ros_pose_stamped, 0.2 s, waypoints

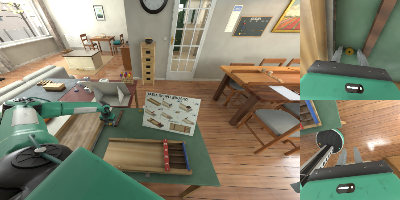R 384 -356 341, 0 1 -100, 40 -92 0, 24. L 458 579 14, -1 0 -100, 39 -92 0, 48. Base. Head 26 40. Camera 130 37 740, 69 33 -65, 43 -90 0
right_pose: {position: {x: 0.3843, y: -0.3560, z: 0.3409}, orientation: {x: -0.979, y: -0.202, z: -0.002, w: 0.003}}
right_gripper: {position: 0.0239}
left_pose: {position: {x: 0.4579, y: 0.5794, z: 0.0145}, orientation: {x: -0.980, y: -0.197, z: 0.005, w: 0.000}}
left_gripper: {position: 0.0481}
base: {forward: 0.0000, left: 0.0000, turn_left: 0.000}
head: {pan: 0.449, tilt: 0.701}

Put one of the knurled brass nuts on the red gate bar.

right_pose: {position: {x: 0.3844, y: -0.3559, z: 0.3409}, orientation: {x: -0.979, y: -0.202, z: -0.002, w: 0.003}}
left_pose: {position: {x: 0.4579, y: 0.5793, z: 0.0147}, orientation: {x: -0.980, y: -0.197, z: 0.004, w: 0.000}}
left_gripper: {position: 0.0081}
head: {pan: 0.447, tilt: 0.701}
